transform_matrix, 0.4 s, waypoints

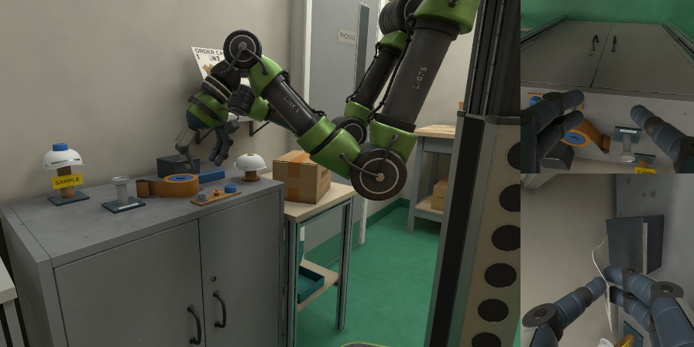R 739 -143 327, 71 -34 -62, -56 26 -79, 0, tips 0 -8 145, 12 5 146, -12 4 146. L 539 248 290, 24 -25 -94, 55 83 -8, 46, tips 0 32 146, 12 -31 147, -12 -31 147. Base. Camera 252 872 436, 24 -94 -25, -97 -25 -1
right matrix: -0.427 -0.560 0.710 0.739 -0.904 0.263 -0.336 -0.143 0.001 -0.786 -0.619 0.327; gripper: 0.000; thumb: 0.000 -0.008 0.145; index: 0.012 0.005 0.146; middle: -0.012 0.004 0.146
left matrix: -0.797 0.552 0.245 0.539 0.498 0.830 -0.252 0.248 -0.343 -0.079 -0.936 0.290; gripper: 0.046; thumb: 0.000 0.032 0.146; index: 0.012 -0.031 0.147; middle: -0.012 -0.031 0.147
base: 0.000 0.000 0.000

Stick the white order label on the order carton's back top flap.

right matrix: -0.040 -0.392 0.919 0.696 -0.997 0.083 -0.008 -0.143 -0.073 -0.916 -0.394 0.345; thumb: 0.000 -0.002 0.141; index: 0.012 -0.001 0.144; middle: -0.012 0.000 0.145
left matrix: -0.690 0.698 0.190 0.546 0.638 0.711 -0.294 0.199 -0.341 -0.082 -0.937 0.297
